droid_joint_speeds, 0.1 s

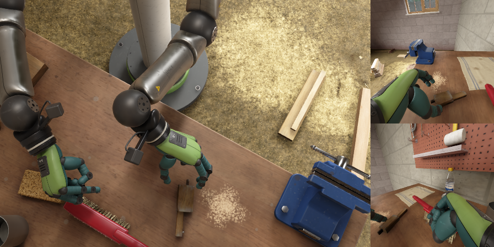R joints 50 7 -39 66 52 -39 27, 723 72 996, 10 71 -70, 95 13 27, 0, tips 21 44 80, 18 48 125, 6 44 74, -10 40 66, -22 39 60. L joints 38 0 -16 84 -39 -103 106, 664 260 974, 53 10 -84, 14 -99 -4, 58, tips 15 -10 124, 23 -83 125, 6 -83 125, -10 -40 66, -22 -39 60. Camera 740 266 1766, -25 -3 -97, -20 98 2

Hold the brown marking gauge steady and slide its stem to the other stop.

[-0.02, -0.07, -0.04, -0.14, 0.13, 0.05, -0.18, 1.00, 0.000, 0.000, 0.000, 0.000, 0.000, 0.000, 0.000, 0.000, 0.000, 0.000, 0.000, 0.000, 0.000, 0.000, 0.000, 0.06, -0.05, 0.03, -0.28, 0.00, 0.06, 0.09, 0.40, 0.000, 0.000, 0.000, 0.000, 0.000, 0.000, 0.000, 0.000, 0.000, 0.000, 0.000, 0.000, 0.000, 0.000, 0.000]
